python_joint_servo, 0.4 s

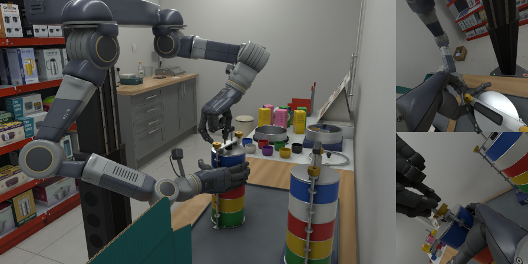R joints 103 31 -134 85 144 -42 -38, 370 -25 204, -12 99 0, 99 12 0, 96, tips 15 -24 117, 21 117 118, 4 117 118, -12 118 115, -29 114 95. L joints 8 81 -85 80 111 -81 -70, 367 -72 304, 5 4 -100, 75 65 7, 30, tips 15 -24 125, 23 -69 126, 6 -69 125, -10 -40 66, -22 -39 60. Torso joints 781. Base. Camera 660 -882 575, -38 88 -29, 92 39 -2
right.servo_j([1.796, 0.534, -2.334, 1.488, 2.522, -0.742, -0.671])
right.gripper.move(0.096)
right.move_thumb(0.015, -0.024, 0.117)
right.move_index(0.021, 0.117, 0.118)
right.move_middle(0.004, 0.117, 0.118)
right.move_ring(-0.012, 0.118, 0.115)
right.move_little(-0.029, 0.114, 0.095)
left.servo_j([0.146, 1.405, -1.490, 1.397, 1.931, -1.406, -1.222])
left.gripper.move(0.030)
left.move_thumb(0.015, -0.024, 0.125)
left.move_index(0.023, -0.069, 0.126)
left.move_middle(0.006, -0.069, 0.125)
left.move_ring(-0.010, -0.040, 0.066)
left.move_little(-0.022, -0.039, 0.060)
torso.move(0.781)
base.move(0.000, 0.000, 0.000)

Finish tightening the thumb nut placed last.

right.move_thumb(0.015, -0.023, 0.117)
right.move_middle(0.004, 0.118, 0.119)
left.servo_j([0.153, 1.374, -1.519, 1.383, 1.927, -1.378, -1.256])
left.gripper.move(0.020)
left.move_thumb(0.015, -0.029, 0.125)
left.move_index(0.023, -0.063, 0.126)
left.move_middle(0.006, -0.064, 0.125)
left.move_little(-0.021, -0.039, 0.060)
